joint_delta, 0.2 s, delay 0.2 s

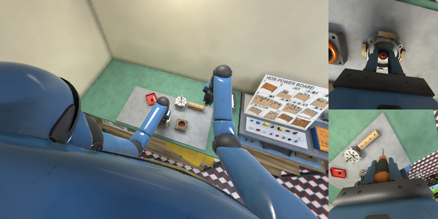R joints -21 36 73 0 -109 -140, 600 -20 241, -1 0 -100, -34 -94 0, 30. L joints 0 5 82 0 -87 6, 464 213 34, 0 0 -100, -10 99 0, 29. Torso joints 803. Base. Head 25 60. Camera 90 28 912, 45 21 -87, 43 -90 0

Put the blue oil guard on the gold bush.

R500500501500499500494 L500500499500501500515 B500500500 E499500
